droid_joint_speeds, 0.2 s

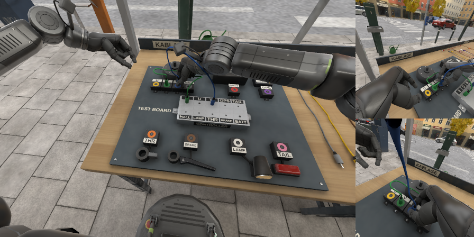R joints 103 23 -95 93 65 -47 76, 573 69 55, -5 42 -91, 97 24 6, 0, tips 18 38 123, 16 59 125, 7 45 65, -10 41 59, -21 40 53. L joints 105 62 -90 85 127 -52 12, 573 242 130, -17 -65 -74, -97 26 0, 7, tips 15 -31 124, 15 -62 125, 6 -43 74, -10 -40 66, -22 -39 59. Torso joints 186. Base. Camera 148 12 417, 56 9 -82, 12 -99 -2

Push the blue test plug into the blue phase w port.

[0.00, 0.01, 0.00, 0.03, -0.02, -0.01, 0.03, 0.92, -0.005, -0.037, 0.004, -0.005, 0.032, 0.006, 0.000, -0.005, 0.004, 0.000, -0.008, 0.005, 0.001, -0.002, 0.017, 0.01, 0.02, 0.00, 0.03, -0.01, 0.01, 0.02, 0.92, 0.000, 0.000, 0.000, 0.000, 0.000, 0.000, 0.000, 0.000, 0.000, 0.000, 0.000, 0.000, 0.000, 0.000, 0.000, 0.001, 0.000, 0.000, 0.00]
